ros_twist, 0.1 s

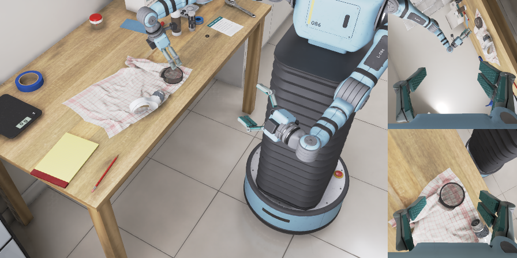R 209 -568 866, -29 17 -94, 50 87 0, 108. L 446 -103 1033, -36 -93 2, 41 -18 -89, 108. Camera 1335 249 1946, -57 -36 -74, -51 86 -2

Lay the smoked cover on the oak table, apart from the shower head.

finished: true
